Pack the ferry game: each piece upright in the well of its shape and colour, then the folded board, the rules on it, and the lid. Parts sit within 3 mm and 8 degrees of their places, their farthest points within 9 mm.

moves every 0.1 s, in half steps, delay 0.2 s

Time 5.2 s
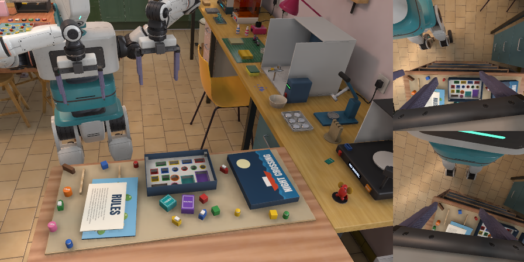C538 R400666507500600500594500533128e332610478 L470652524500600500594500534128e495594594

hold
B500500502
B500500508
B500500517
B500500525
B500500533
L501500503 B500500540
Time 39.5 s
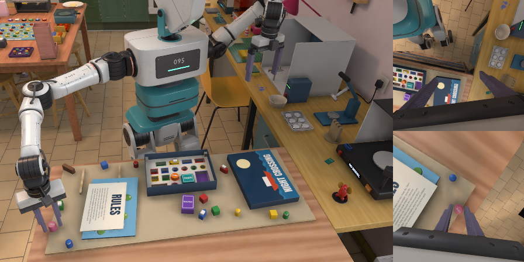C538 R391727407500600500415500447025e372645479 L573652541500600500586500551128e585594615

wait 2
R509488503
R524476511500502500500
R551468525
R575468538500504500500
R591468548
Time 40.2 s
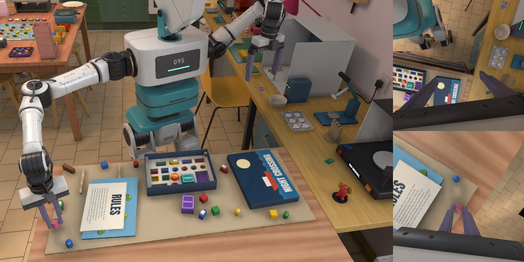C538 R395723409500600500414500448024e371645479 L573652541500600500586500551128e585594615

R599468551503506499500
R602472552503506499500e513488488 Le500500500
R604476553503506499500
R604476553501508498500
R602478552501508498500
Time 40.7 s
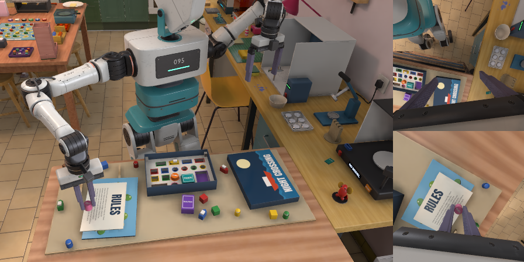C538 R421715422499600499412499452024e371643479 L573652541500600500586500551128e585594615

R602480552501508498500
R604484553502508501500
R604486553502506501500e558486464
R605488551501506498500e562486465
R604492553501508498500e567490467
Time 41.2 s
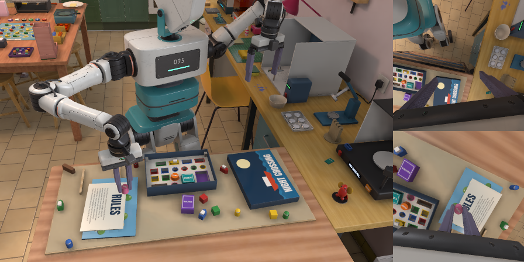C538 R450710437499600500409499459024e381641471 L573652542500600500586500551128e585594615

R604500553501508498500e580494467
R602508552500506500500e583500471
R599516549501504498500e585504476
R579534540501504498500e572512484
R556548529e550518491
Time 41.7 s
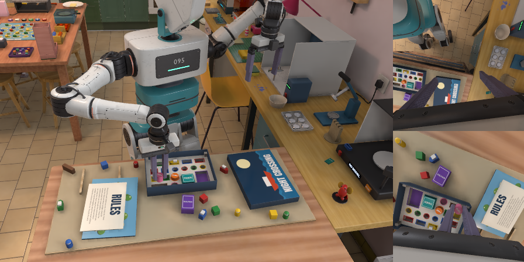C538 R479709451499600500407499464024e402639462 L573651541500600500586500551128e585594615

R531546515
R509536503
R500520500
hold
R500500500
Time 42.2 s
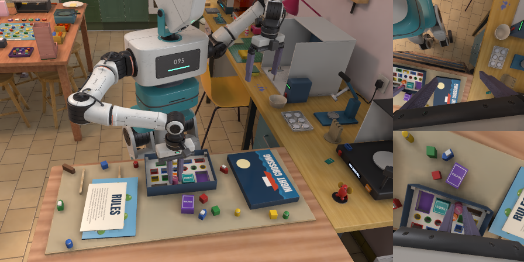C538 R489720456500600500406500466024e415643459 L573652542500600500586500551128e585594615

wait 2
R500502500
R500506500
R500510500
R500510500
R500510500500502500500
R500512500
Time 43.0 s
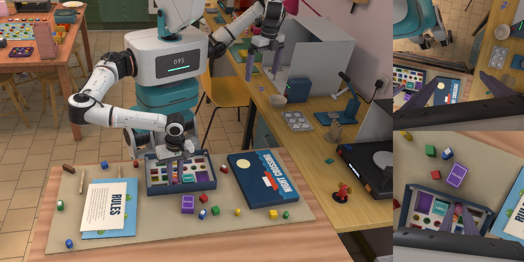C538 R489721456500600500406500466024e415644459 L573652542500600500586500551128e585594615

R500512500
R500510500
R500510500
R500508500
hold
